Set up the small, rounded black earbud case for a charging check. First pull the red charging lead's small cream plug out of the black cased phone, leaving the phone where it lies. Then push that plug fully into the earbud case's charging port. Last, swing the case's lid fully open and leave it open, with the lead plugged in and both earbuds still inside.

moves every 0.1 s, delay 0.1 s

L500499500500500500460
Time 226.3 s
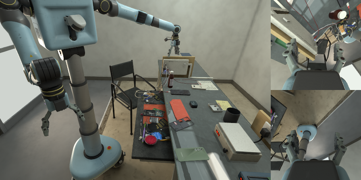C529 R431595354499600500424500435104e382564411 L583597585500600500424499435104e507515578

L501500493500497500460
L503501482500493500460
L504502469500488500460
L504501459500483499460
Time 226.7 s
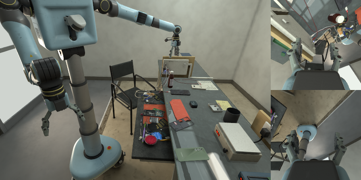C529 R431595354499600500424500435104e382564411 L584597580499600500429499429077e508517577

L501501454500481500462
L498500452500481500500
L492499451500481500500
L486498451500481499500
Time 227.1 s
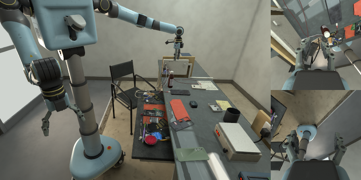C529 R431595354499600500424500435104e382564411 L584598560500600500451500413032e508521574

L479497452499482500500
L473495453499483500500
R499499500 L471494457499484500500
L472495461499486501500
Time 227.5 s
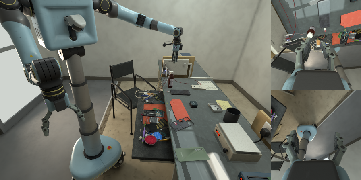C529 R431595354499600500424500435104e382564411 L575596540501600501475501403032e507521576

L476496468498488501500
L481497475499490501500
L487498485499494501500
L494499493
